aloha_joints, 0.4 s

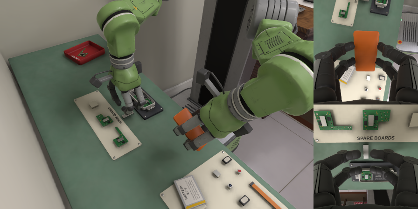R joints -33 22 35 39 140 118 -92, 529 92 42, 0 0 -100, -8 -100 0, 15, tips 18 -15 131, 18 15 131, -18 15 131, -18 -15 131. L joints 32 6 52 48 142 161 94, 502 318 121, 5 -54 -84, -100 -8 0, 40, tips 18 28 147, 18 -28 146, -18 -28 146, -18 28 146. Torso joints 614. Base. Camera 782 510 503, -48 -54 -69, -76 66 1
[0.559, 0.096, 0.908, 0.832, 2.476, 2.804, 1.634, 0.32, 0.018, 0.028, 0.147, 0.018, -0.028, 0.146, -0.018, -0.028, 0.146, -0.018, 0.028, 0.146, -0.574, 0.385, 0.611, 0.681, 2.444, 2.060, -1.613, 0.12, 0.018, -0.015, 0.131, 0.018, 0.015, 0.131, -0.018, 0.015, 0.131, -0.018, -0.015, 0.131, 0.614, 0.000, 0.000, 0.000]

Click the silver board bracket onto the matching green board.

[0.559, 0.096, 0.908, 0.833, 2.476, 2.804, 1.634, 0.20, 0.018, 0.015, 0.143, 0.019, -0.007, 0.139, -0.017, -0.008, 0.140, -0.017, 0.009, 0.140, -0.574, 0.420, 0.516, 0.664, 2.504, 1.947, -1.553, 0.14, 0.018, -0.017, 0.131, 0.018, 0.017, 0.131, -0.018, 0.017, 0.131, -0.018, -0.017, 0.131, 0.614, 0.000, 0.000, 0.000]
